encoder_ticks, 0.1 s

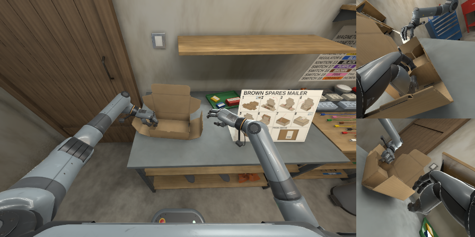R joints -3 29 -1 117 75 -46 -55, 570 -195 924, 55 34 -76, 43 67 61, 40, tips 17 19 123, 26 75 125, 6 74 124, -13 40 66. L joints 44 34 -30 55 108 -84 -81, 593 150 836, -14 -38 -91, -1 92 -38, 0, tips 16 -40 104, 25 -55 109, 6 -45 63, -14 -43 55. Torso joints 669. Base. Head 0 48. Camera 124 -1 1422, 67 0 -74, 0 -100 0
2019,2375,2038,3374,2897,1525,1418,40,17,19,123,26,75,125,6,74,124,-13,40,66,2548,2431,1712,2669,3281,1096,1125,0,16,-40,104,25,-55,109,6,-45,63,-14,-43,55,669,0,0,2048,2049,2593

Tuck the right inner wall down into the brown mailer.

1957,2308,2061,3361,2958,1602,1349,41,17,18,124,26,75,125,6,75,124,-13,40,67,2561,2411,1705,2609,3275,1085,1104,0,18,-46,103,24,-42,102,6,-45,63,-13,-43,56,668,0,0,2048,2049,2593
